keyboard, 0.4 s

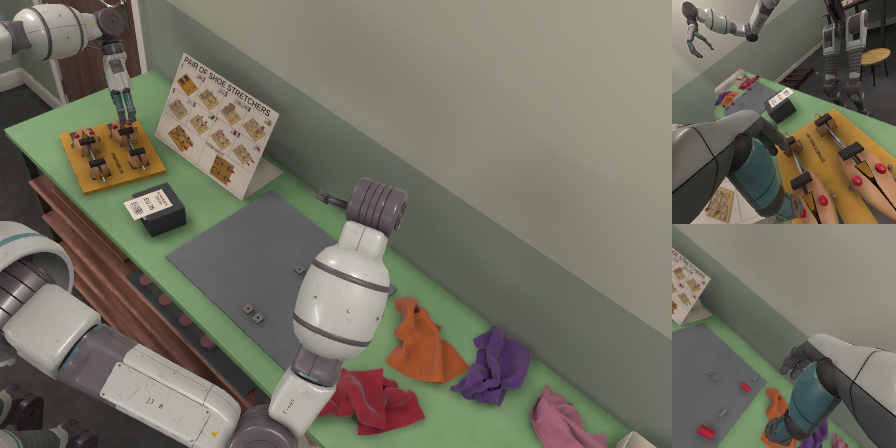R 187 888 759, -2 100 0, 49 1 87, 79, tips 22 8 153, 34 105 155, 9 108 154. L -529 1155 1450, 0 100 0, -53 0 85, 78, tips 21 -8 153, 34 -104 154, 9 -107 154. Base. Camera 1303, 9 74 67, 99 -13 0

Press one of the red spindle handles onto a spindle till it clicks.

R> d20 f45 w70 e3 j1 x30 thumb 0 11 0 index 0 -12 0 middle 0 -15 0 L> d1 f12 s2 x32 thumb 0 -12 0 index 0 14 0 middle 0 14 0
